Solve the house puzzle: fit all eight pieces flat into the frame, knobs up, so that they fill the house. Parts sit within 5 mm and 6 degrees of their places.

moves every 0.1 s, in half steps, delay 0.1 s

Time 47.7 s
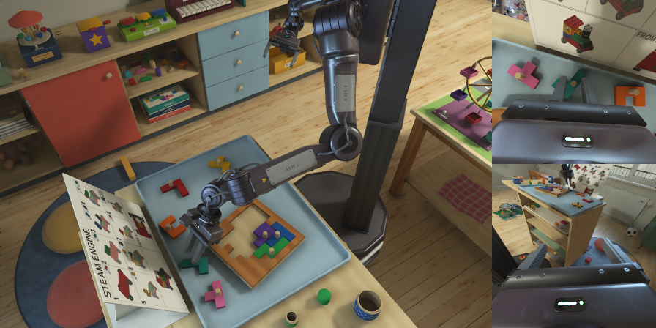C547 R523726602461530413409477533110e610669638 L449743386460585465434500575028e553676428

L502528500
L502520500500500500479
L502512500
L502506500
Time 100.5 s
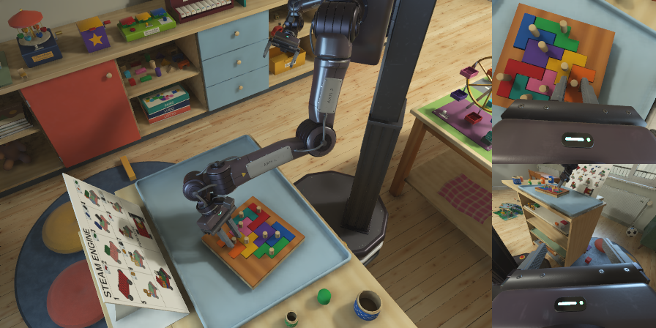C547 R523726602461530413409477533110e610669638 L479746399544585470443501418029e540686444

L502464500
L502444500
L502432498
L502428498
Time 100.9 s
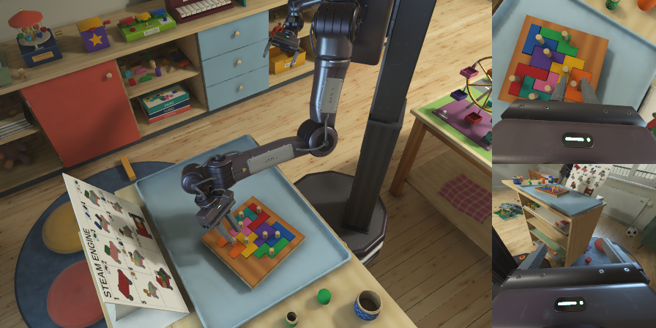C547 R523726602461530413409477533110e610669638 L479735399544585470443500418029e541686444

L502438498500500502500e506492487
L504462501500502502500e511490482
L504486501
hold
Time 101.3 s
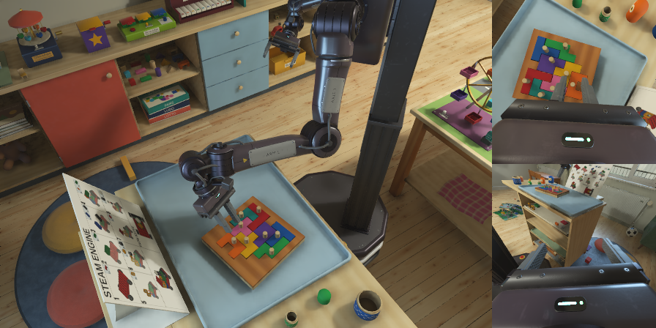C547 R523726602461530413409477533110e610668638 L480726399543585470443500418029e543685441

hold
hold
hold
hold
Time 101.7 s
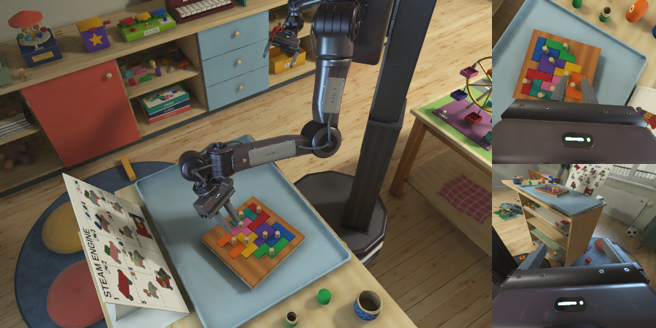C547 R523726602461530413409477533110e610668638 L480726399543585470443500418029e543685441

hold
hold
hold
hold
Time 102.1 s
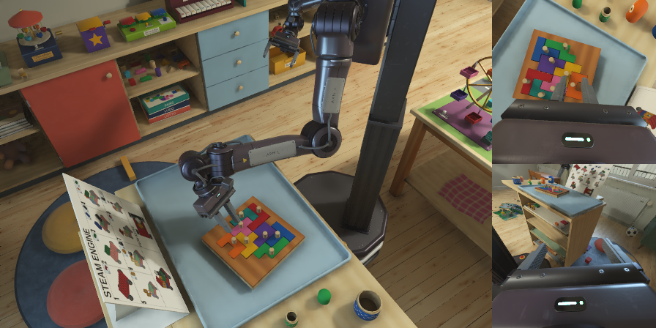C547 R523726602461530413409477533110e610668638 L480726399543585470443500418029e543685441

done
